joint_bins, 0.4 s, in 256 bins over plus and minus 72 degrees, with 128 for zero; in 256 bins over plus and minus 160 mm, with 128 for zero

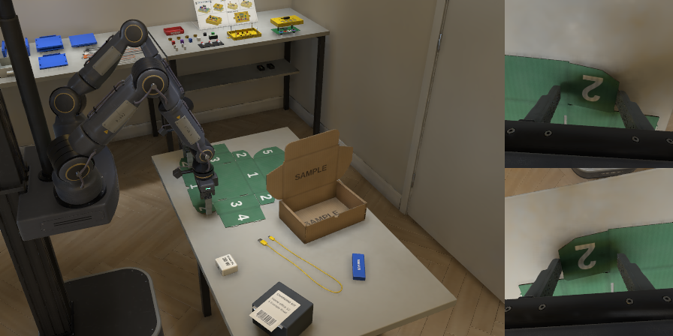R joints -14 52 -19 105 -7 25 8, 455 -175 29, 0 4 -100, 1 100 4, 77. L joints -9 53 -4 103 -30 29 34, 456 125 28, 0 -4 -100, 0 100 -4, 77. Torso joints 563. Base. Camera 194 -1553 1085, 25 80 -55, 95 -31 -2

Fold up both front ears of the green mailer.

125 122 129 129 129 134 129 174 130 122 135 129 128 134 128 174 128 128 128 128
